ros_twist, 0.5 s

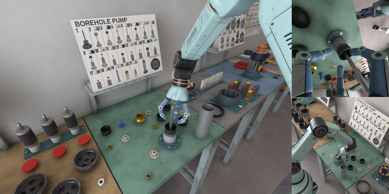R 399 -45 911, -19 33 -92, -46 80 38, 52, tips 0 -32 142, 30 18 138, -31 17 138. Base. Camera 75 308 1336, 70 -46 -55, -57 -82 -3

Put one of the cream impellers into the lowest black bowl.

twist: {linear: {x: -0.050, y: 0.049, z: 0.138}, angular: {x: -0.24, y: -0.07, z: -0.95}}
gripper: {position: 0.049}
thumb: {thumb_x: 0.000, thumb_y: -0.001, thumb_z: -0.004}
index: {index_x: -0.004, index_y: -0.002, index_z: -0.004}
middle: {middle_x: 0.002, middle_y: -0.001, middle_z: -0.004}
cmd_vel: {linear: {x: 0.000, y: 0.000}, angular: {z: 0.000}}
